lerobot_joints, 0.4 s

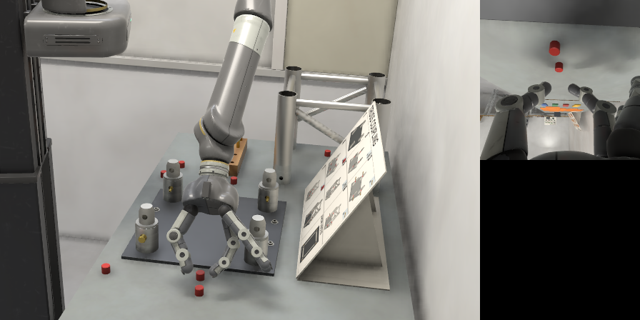R joints -14 90 -40 118 -18 -13 46, 312 -364 66, -15 -61 -78, 97 -26 1, 31, tips 0 -29 176, 30 124 157, 0 26 178, -30 125 157. Torso joints 984. Base. Camera 238 -1446 775, 12 91 -41, 99 -11 4
{"j1.pos": -13.7, "j2.pos": 89.6, "j3.pos": -40.0, "j4.pos": 118.0, "j5.pos": -18.4, "j6.pos": -13.1, "j7.pos": 46.3, "grip.pos": 20, "thumb_x.pos": 0.0, "thumb_y.pos": -28.7, "thumb_z.pos": 176.0, "index_x.pos": 30.3, "index_y.pos": 124.5, "index_z.pos": 156.8, "middle_x.pos": 0.0, "middle_y.pos": 25.8, "middle_z.pos": 178.2, "ring_x.pos": -30.3, "ring_y.pos": 124.9, "ring_z.pos": 156.7, "t1.pos": 983.7, "forward.pos": 0.0, "left.pos": 0.0, "turn_left.pos": 0.0}

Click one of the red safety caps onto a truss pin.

{"j1.pos": -16.9, "j2.pos": 94.6, "j3.pos": -39.8, "j4.pos": 115.8, "j5.pos": -14.9, "j6.pos": -11.6, "j7.pos": 47.9, "grip.pos": 20, "thumb_x.pos": 0.0, "thumb_y.pos": -28.4, "thumb_z.pos": 175.9, "index_x.pos": 30.3, "index_y.pos": 124.3, "index_z.pos": 157.0, "middle_x.pos": 0.0, "middle_y.pos": 26.5, "middle_z.pos": 178.2, "ring_x.pos": -30.3, "ring_y.pos": 125.1, "ring_z.pos": 156.2, "t1.pos": 983.7, "forward.pos": 0.1, "left.pos": 0.0, "turn_left.pos": 0.0}
